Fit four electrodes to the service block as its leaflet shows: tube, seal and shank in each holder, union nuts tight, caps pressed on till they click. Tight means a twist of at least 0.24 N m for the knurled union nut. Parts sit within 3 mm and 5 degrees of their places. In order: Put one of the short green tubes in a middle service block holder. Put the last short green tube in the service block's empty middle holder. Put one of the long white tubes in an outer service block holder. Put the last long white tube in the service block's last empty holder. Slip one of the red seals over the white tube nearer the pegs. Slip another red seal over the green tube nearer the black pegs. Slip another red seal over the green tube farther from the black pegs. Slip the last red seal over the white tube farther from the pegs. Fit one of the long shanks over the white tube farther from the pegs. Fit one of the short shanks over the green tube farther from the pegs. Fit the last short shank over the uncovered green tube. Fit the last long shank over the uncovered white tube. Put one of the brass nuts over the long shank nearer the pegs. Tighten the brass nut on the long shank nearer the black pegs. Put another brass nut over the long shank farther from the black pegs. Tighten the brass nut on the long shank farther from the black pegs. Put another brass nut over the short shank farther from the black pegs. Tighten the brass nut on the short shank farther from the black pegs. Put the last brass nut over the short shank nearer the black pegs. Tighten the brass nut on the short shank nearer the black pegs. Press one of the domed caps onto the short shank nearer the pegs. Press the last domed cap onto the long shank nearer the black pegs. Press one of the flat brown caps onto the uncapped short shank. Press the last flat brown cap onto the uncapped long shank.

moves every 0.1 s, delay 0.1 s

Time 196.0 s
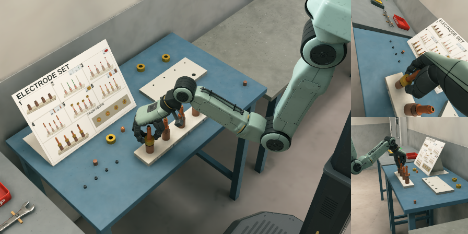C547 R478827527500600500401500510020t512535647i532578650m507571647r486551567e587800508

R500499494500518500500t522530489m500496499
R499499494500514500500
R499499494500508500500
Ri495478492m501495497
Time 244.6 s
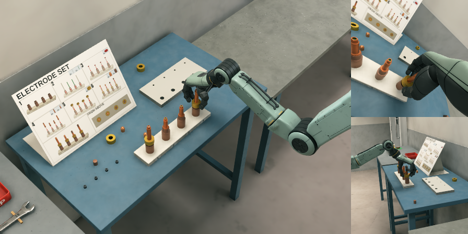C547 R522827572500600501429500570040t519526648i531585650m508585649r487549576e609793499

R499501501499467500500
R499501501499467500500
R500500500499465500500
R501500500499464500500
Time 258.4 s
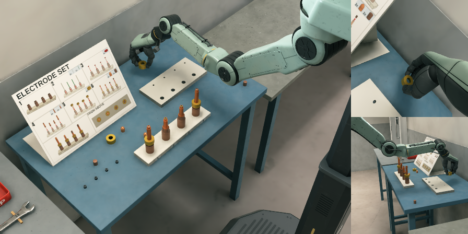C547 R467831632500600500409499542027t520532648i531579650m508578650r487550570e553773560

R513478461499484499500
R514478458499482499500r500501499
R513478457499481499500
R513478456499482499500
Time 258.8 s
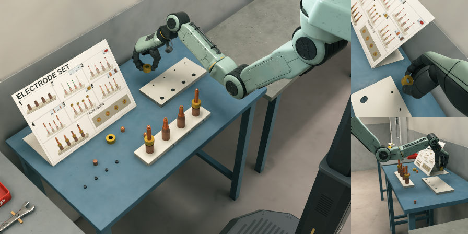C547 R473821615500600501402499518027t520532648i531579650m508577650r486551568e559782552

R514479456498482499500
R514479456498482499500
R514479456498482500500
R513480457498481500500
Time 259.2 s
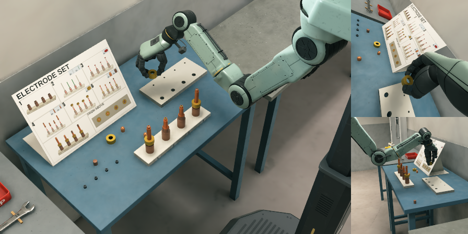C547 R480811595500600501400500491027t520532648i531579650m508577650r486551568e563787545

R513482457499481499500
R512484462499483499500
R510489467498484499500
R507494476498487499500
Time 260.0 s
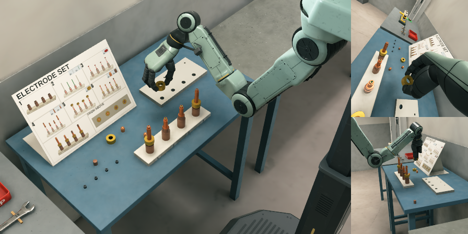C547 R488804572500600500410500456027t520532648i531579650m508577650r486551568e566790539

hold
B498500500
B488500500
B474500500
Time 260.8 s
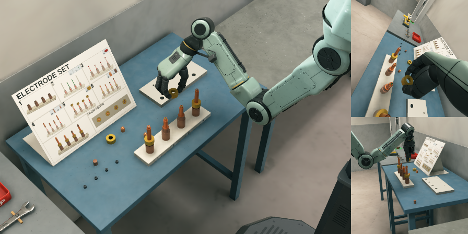C547 R502803560500600500410500456027t520532648i531579650m508577650r486551568e577790529

B480500500
hold
hold
hold
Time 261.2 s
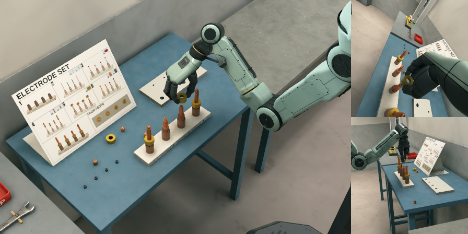C547 R507804556500600500410500456027t520532648i531579650m508577650r486551568e585790523

hold
hold
hold
hold
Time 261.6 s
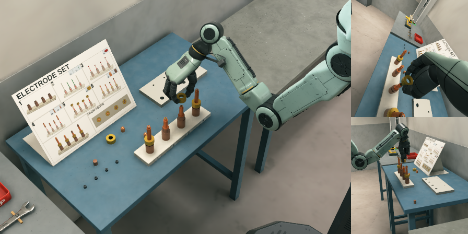C547 R507804556500600500410500456027t520532648i531579650m508577650r486551568e585790523

hold
R500506500
R501511500
R501514500
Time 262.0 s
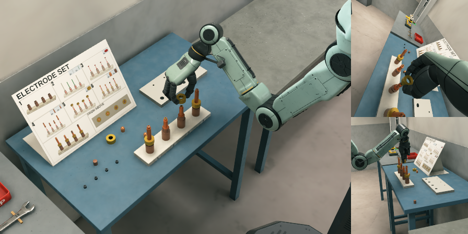C547 R507806556501600500410500456027t520532648i531579650m508577650r486551568e585790523

R500514500
R500512500
R500509500
R500510500500499500500
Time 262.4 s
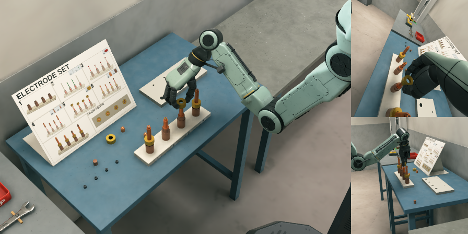C547 R507811557500600500410500456027t520532648i531579650m508577650r486551568e587792521

R500513500500497500500
R500519500500494500500
R500523500500491501500
R500522500500490501500
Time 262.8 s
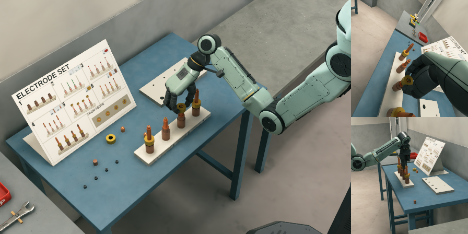C547 R507819557501600500414500450027t520532648i531579650m508577650r486551568e588792521

R500517500501491500500
R500511500501495500500t502517495i498490497
R500507500
R500504500500500500500
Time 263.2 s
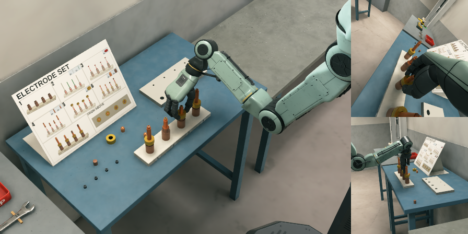C547 R507826556500600500420500441027t521532648i531578650m508577649r486551568e588792521

hold
hold
R500502501500519500500t500516496i499492498m500494498
R500503501500537500500t500515497
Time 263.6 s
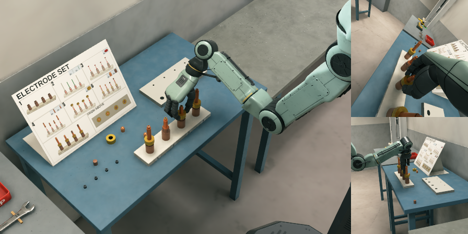C547 R507826556500600500417500444027t521531648i531578650m508576649r486551568e588792521

R500502500500542500500t499514497i499493498m500495499
R500502500500540500500t499513497m500496499
R500503500501537500500
R500502500501536500500t501513497i499494498
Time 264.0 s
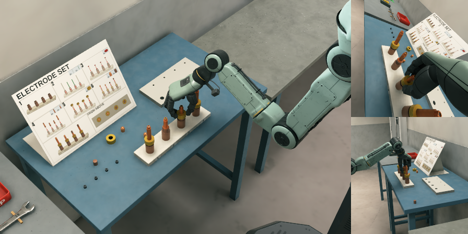C547 R507826556500600500400500501027t520531648i531578650m508577650r486551568e597797510

R500502500500535500500i499494499
R500502500500534500500
R500502500501534500500t501512498
R499502500501533500500
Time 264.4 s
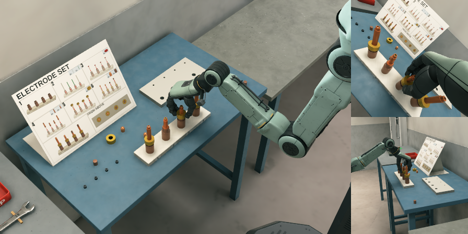C547 R507826556500600499414501551027t520531648i531578650m508577650r486551568e602800502

R499502500501534500500
R500503500500535500500
R499503500500536500500t503513497i499495499
R499503500500537500500t502511498i499496499m500496499
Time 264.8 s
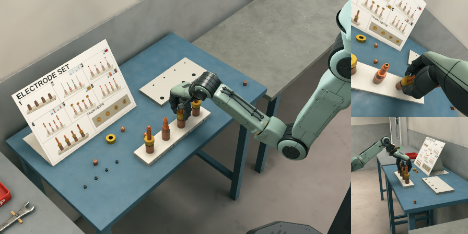C547 R507826556500600500451500587027t519531648i531577650m508577650r486551568e600800499

R499503500500539499500t501505499i500498499m500498499
R499503500500539499500t500499500i500501500m500501500
R499502500500514499500
R499501500500480499500t501499500i500501500
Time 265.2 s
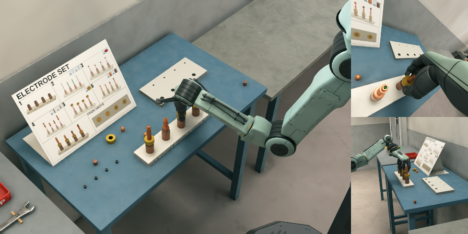C547 R507826556500600500502500600030t518529649i531578650m508579650r486551568e589797501

R501500500500464500500i500501500m500501500
R501499500500462501500t500498500i500503500m500502500
R500499500500463501500t500495500i500506500m500506500r500499502
R499499500500465501500t500496500i500506500m500506500r500498506
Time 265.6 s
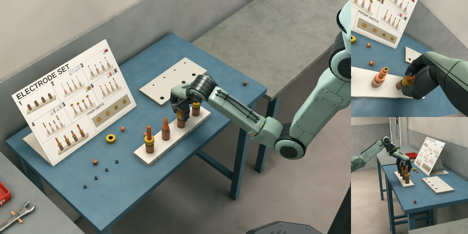C547 R507826556501600500452501588034t519527649i531581650m508581650r486551568e597799500

R499500500500466501500t500499500r500497508
R500499500500467501500t500502500r500498508
R501499500500468501500
R501499501499467501500r500500503
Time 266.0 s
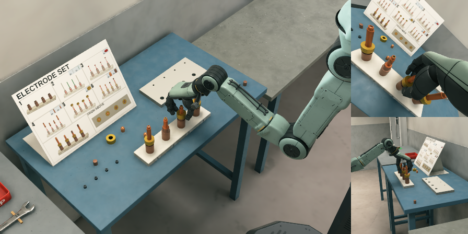C547 R507826556501600501415500552041t519526649i531586650m508586650r487548577e602800501

R500500501499466500500
R499500501499466500500r500500501
R500500500499465500500
R500499500499464500500
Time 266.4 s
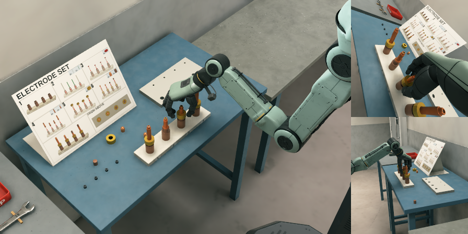C547 R507827556500600500400500502040t519526649i531586650m508586650r487548579e599799507

R500499500499461500500t500504500i500496500m500496500
R500499501499458500500t500505500i500495500m500495500
R500499501499468500500i500495500m500495500
R500499501499486499500t500499500i500495500m500495500
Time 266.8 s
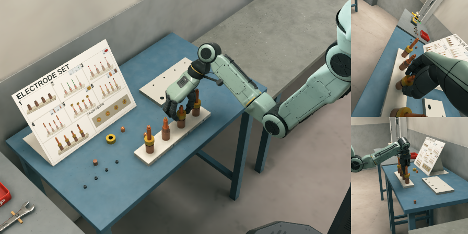C547 R507826557499600501416500446033t519529649i531582650m508582650r487548579e590794518

Ri500495500m500495500
Ri499500500m500495500
Rm500498500
R500500500500504500500t501505499i499496499m500498499
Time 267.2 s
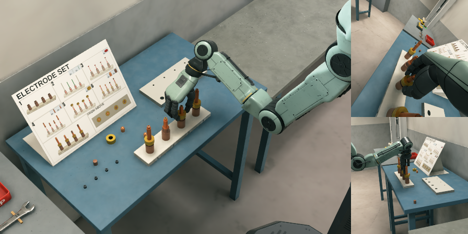C547 R507826556500600500420500440031t519528649i531580650m508577650r487548579e588792521

R500501500500521500500t501510499i500493499m500496498r500501497
R501500500500536500500t501512498i500493499m500495498r500500496
R501500499500540500500t501509498m500496498
R501500499501540500500t503510498i499494498m500495498r500500497
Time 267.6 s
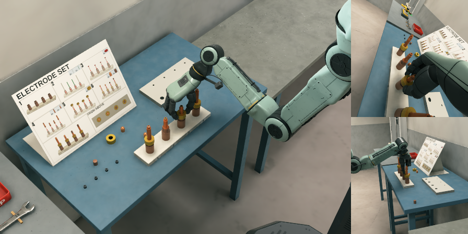C547 R507826557501600499404501474027t518531648i531578650m508577650r487548576e593795515

R500500499501538500500t504512498i498493498r500500497
R500500499501536501500r500500497
R500500499501535501500r500501497
R500500499501534500500t504512497r500501497
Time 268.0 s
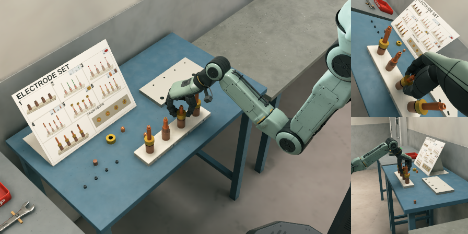C547 R507826557500600500405501530027t518531649i531578650m508576650r487548572e601799505

R499500499501533500500
R499500499501533500500r500501497
R499500498500534500500
R498500499500534500500
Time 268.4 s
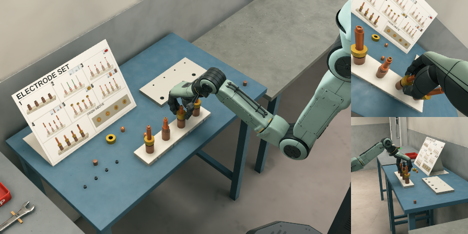C547 R508826557501600500432501573027t518531648i530578650m508576650r486550569e602800500

R498500499501536500500t505512498r500502499
R498500499501538500500t504509499i500495499m500496499r500501499
R497500499500539500500t501503500i500498500m500499500r500499500
R497499499500535500500t500500499i500501500m500501500
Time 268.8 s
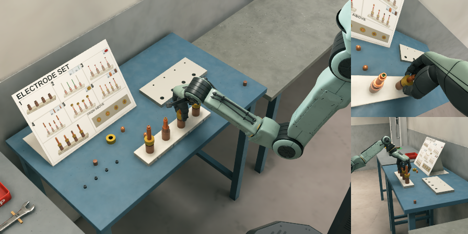C547 R508827557500600500481500598028t517530648i531578650m508576650r486551567e595799500

R497500499500506499500t501500500
R498500500500475499500t501500500i500501500
R501499500500463500500t501500500i500502500m500500499
R501499500500462500500t500498500i500504500m500502500
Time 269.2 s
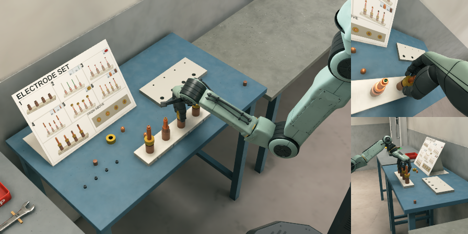C547 R507827556501600500477501597031t517528648i531579650m508579650r486550568e593798500

R500500500500463500500t501495500i500506500m500507500r500499504
R499500500500465501500t501496500m500508500r500499506
R499500500500467501500t501499500m500504500r500499507
R500499500500467501500t501501500r500499507
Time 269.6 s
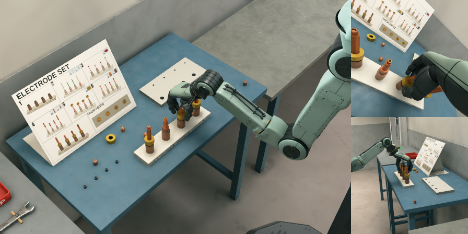C547 R507826556501600500429501570042t518524648i531585650m508586650r487549573e601800500

R501500500499467501500t501502500r500500505
R501500501499467500500r500500503
R500500501499467500500r500500502
R499500500499466500500
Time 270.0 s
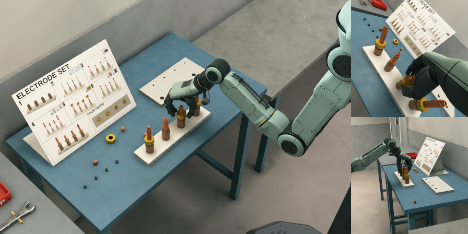C547 R507826556501600500404501526040t519526648i531585650m508586650r487548579e602799503

R500500500499464500500
R500500500499462500500i500498500m500499500
R500500501499460500500t500504500i500494500m500495500
R500499501499459500500i500494500m500495500
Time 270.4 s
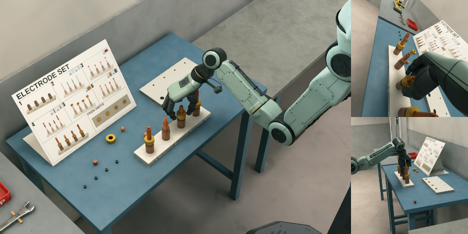C547 R507827556500600501405500470039t519526648i531584650m508585650r487548580e595796512

R500499500499472500500t500504500i500494500m500495500
R500499500499489500500t500499500i500494500m500495500
Ri500499499m500495500
Rm500495500
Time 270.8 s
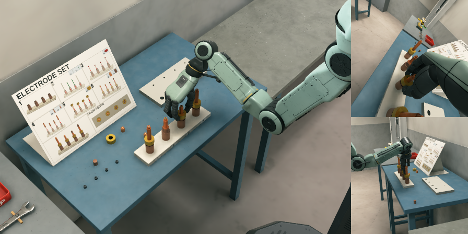C547 R507826556499600500420500440031t519529649i531579651m508578650r487548580e588792521

R501500500500501499500t500502500i499495499m500499499
R500501500500515499500t501508499i499492499m500497498r500500498
R501501500500533499500t501512498i499490498m500495497r500500496
R501500500500541500500t502513497m500495498
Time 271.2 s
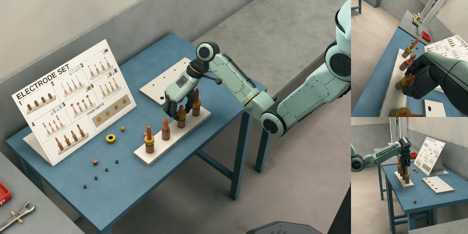C547 R507826556501600500411500454028t519529648i531577650m508576649r487548579e589793519

R501500500501540501500r500500496
R501500499501538500500r500500497
R500500499500537500500r500500497
R500500499500536501500i498491498r500501497
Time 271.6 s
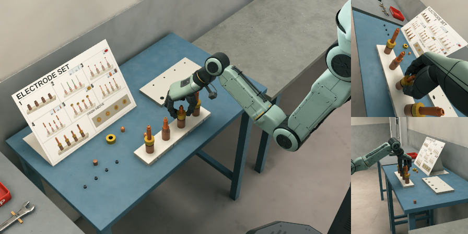C547 R507827557501600500401501513027t518530648i531577650m508576649r487548574e599798508

R500500499501535500500
R500500499501534500500t504512498r500501497
R499500499501533500500
R499500499501533500500t505512498r500501497
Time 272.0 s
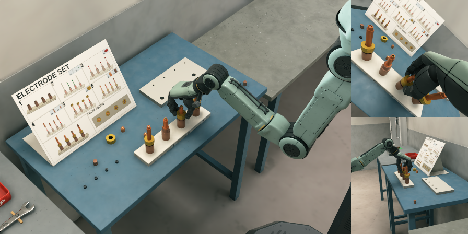C547 R507827557500600499421501561027t517530648i531577650m508576649r487550570e603800501

R499500499501534500500
R499500498500536500500
R498500498500537500500t504512498i499493498m500497499r500501499
R498500499500539499500t502505499i500496499m500498499r500501500
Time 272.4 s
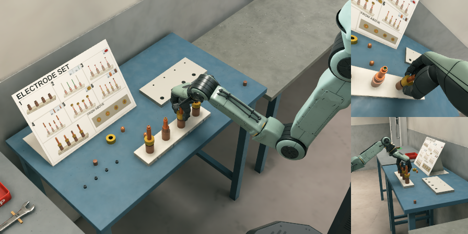C547 R508827557500600499463501593027t518530648i531577651m508576649r487550568e599799499

R498500499501540499500t500499500i500499500m500499500r500500501
R497500499501517500500i500501500m500501500r500499501
R498500499500483500500t501499500
R500500499500464499500t501499500i500502500
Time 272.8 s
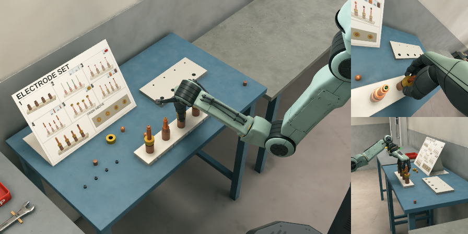C547 R507827557500600500495500600030t517528648i531577651m508578650r487550568e589797500

R501499500500461500500t500498500i500502500m500501499
R500499500500463501500t500495500i499506500m500506500r500499501
R499500500500465501500t501497500i499507499m500508500r500499506
R500500500500467501500t502499500m500505500r500499507
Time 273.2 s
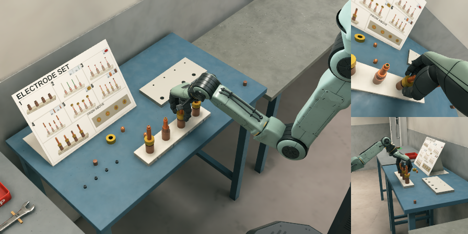C547 R507827556501600500441500581038t518525648i531582651m508582649r487549569e600799499

R501499500500467501500t501502500i500502500m500502500r500499507
R501500500499467500500t501502500r500499505
R500500501499468500500r500500504
R499500501499467501500
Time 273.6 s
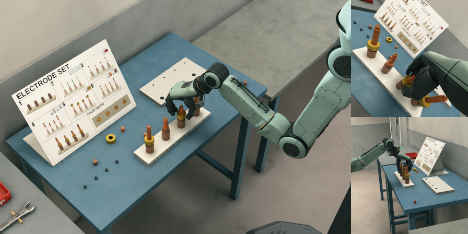C547 R507827556501600500409501542041t519526648i530586650m508586649r487548578e602800501

R499500500499466501500
R500500500500465500500
R501500501500463500500
R500500501499461499500t500503500i500495499m500497500
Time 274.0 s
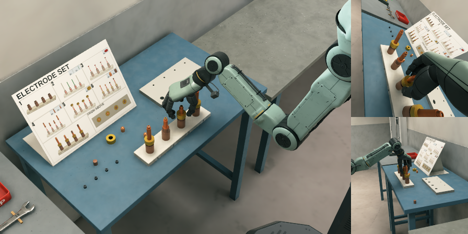C547 R507827556500600501401500490040t519526648i530586650m508586649r487549580e598798509

R500500501499458499500t500504500i500494499m500496500
R500499500499467500500t500504500i500495500m500496500
R500499500499485500500t500503500i500497500m500496500
R501499500499496499500t500499500i500502500m500496500
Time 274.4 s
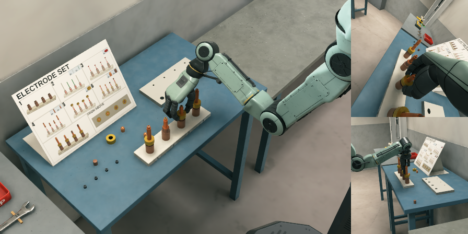C547 R507827557499600501419500441032t520529648i530580650m508582649r487549580e589793520

Rm500496500
Rm500496500
R499501500500511500500t500503500i500499500m500499500
R500501500500529500500t500508499i500496500m500498499r500500498
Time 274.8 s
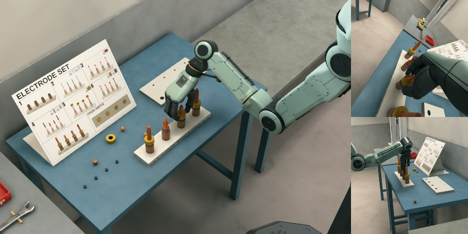C547 R507826557500600500418500442032t519528648i530582650m508578650r487549580e588792521

R501500499500539500500t501512498i500494499m500497498r500500496
R501499498500540500500t502512497i500494499m500496498
R500499498501538500500t503512497i499494498m500494498r500500496
R499499498501536500500i499494499r500500497
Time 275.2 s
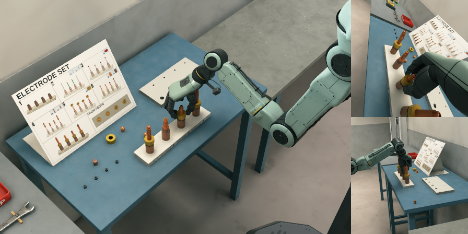C547 R507827557501600499400501495027t517532648i531580650m508578649r487549576e596797511

R499499498501535501500t504512498r500500497
R499499499501534501500t505513498r500501497
R499499499500533500500r500501497
R499499498500533500500
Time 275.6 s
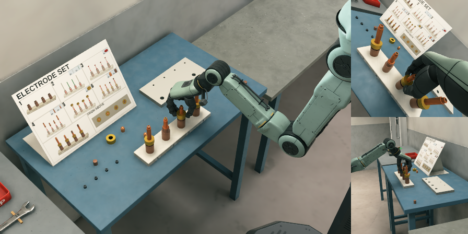C547 R508827557501600499411501546027t517531648i531579650m508577649r487549571e602800502

R498499498501533500500r500501497
R498499498501534500500
R498499499501535500500
R497500499501536500500t506513497r500501499
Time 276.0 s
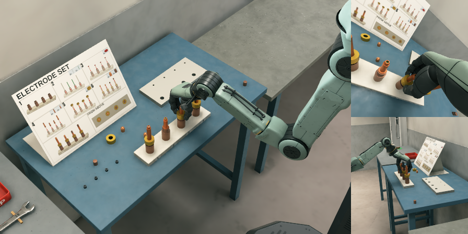C547 R508827557500600499445501584027t517532649i531579650m508577649r487550568e601800499

R497500499501538500500t503508498i500497499m500497499
R497499499500540500500t501501500i500499500m500499500r500500501
R496499500500528500500t500499500i500501500m500501500r500499501
R496499500501496499500
